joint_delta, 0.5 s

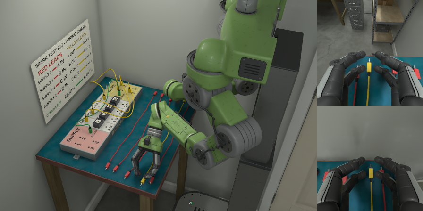R joints -27 -61 68 84 10 -144 -106, 274 -291 46, 0 -77 -64, -100 0 0, 19, tips 18 -18 146, 18 17 146, -18 17 146, -18 -18 147. L joints -36 -63 82 68 22 -153 -88, 274 249 46, -1 76 -64, 100 1 0, 19, tips 18 18 147, 18 -18 147, -18 -17 147, -18 18 147. Torso joints 746. Base. Camera -69 1014 1092, 27 -72 -64, -93 -36 2

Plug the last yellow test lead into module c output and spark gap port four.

R508530483475485523490499t500500500i500500500m500500500r500500499 L508534468491474530474501t500500500i500500501m500500500r500500500
